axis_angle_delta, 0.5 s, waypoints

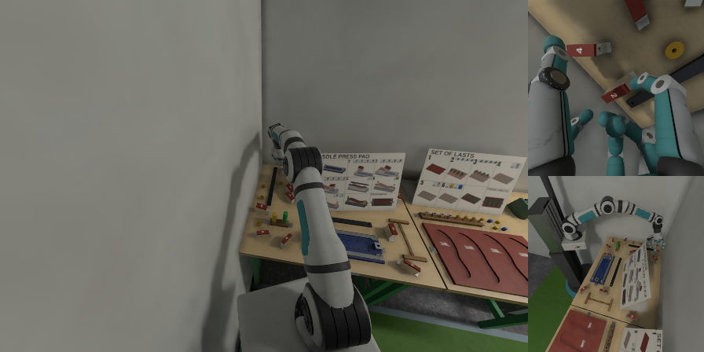R 817 -136 893, 19 -27 -94, 54 83 -13, 80, tips 0 -107 138, 45 -14 147, -9 -12 117, 13 -18 91, -45 -15 147. Base. Camera 25 168 1574, 70 -16 -69, -23 -97 0

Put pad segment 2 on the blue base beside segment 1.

position: 0.5 -0.1 0.1; rotation: -0.24 -0.96 0.15 0.7; gripper: 8.1; thumb: 0.0 0.0 0.0; index: 0.0 0.0 0.0; middle: -0.1 -0.2 -0.4; ring: 0.0 0.1 0.3; little: 0.0 0.0 0.0
base: 0.0 0.0 0.0
